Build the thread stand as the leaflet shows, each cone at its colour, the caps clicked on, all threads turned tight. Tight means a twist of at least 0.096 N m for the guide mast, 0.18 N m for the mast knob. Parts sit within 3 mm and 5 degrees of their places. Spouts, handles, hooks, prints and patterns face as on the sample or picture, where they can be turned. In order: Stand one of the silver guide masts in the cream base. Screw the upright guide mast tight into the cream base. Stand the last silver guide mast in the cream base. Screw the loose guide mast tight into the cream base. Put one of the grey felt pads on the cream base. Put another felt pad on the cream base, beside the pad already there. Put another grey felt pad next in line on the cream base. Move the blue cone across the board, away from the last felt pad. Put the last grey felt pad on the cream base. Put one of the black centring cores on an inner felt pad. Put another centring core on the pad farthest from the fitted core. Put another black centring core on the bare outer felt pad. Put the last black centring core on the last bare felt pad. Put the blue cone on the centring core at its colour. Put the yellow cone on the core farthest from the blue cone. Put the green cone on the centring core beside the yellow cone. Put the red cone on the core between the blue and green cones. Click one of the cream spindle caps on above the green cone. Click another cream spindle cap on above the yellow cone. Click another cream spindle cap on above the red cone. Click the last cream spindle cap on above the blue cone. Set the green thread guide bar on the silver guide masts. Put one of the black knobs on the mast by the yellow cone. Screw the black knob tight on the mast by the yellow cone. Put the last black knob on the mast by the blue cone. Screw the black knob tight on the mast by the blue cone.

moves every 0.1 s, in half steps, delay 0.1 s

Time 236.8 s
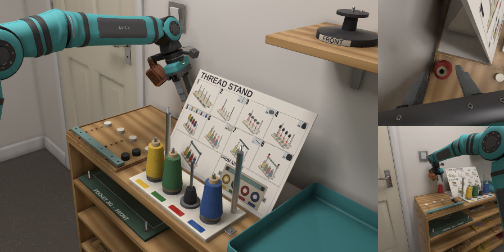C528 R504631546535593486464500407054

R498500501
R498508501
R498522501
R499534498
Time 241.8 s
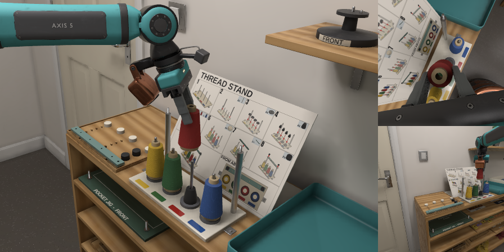C528 R505606451537593493480500402043

R507510476
hold
hold
hold
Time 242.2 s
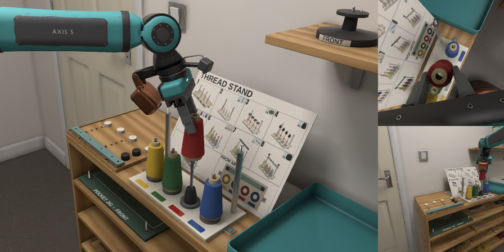C528 R507609447537593492480500402043

R498498500500498500500
R498502500
R498508498
R498516498
R498526498
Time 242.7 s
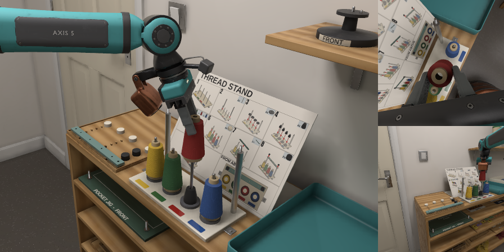C528 R507610447537593493481500402043

R498536500
R496552501
R496564501
R496578499
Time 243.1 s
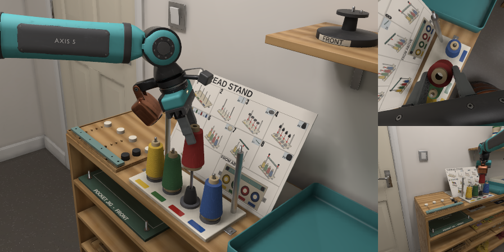C528 R507617447537593493481500402043

R498584498
R498586498
R496582499
R496568499
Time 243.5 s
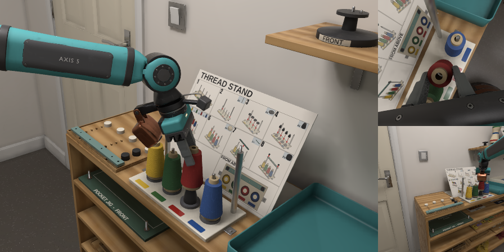C528 R507633447537593493481500402043

R496552499
R498532500
R498518500
hold
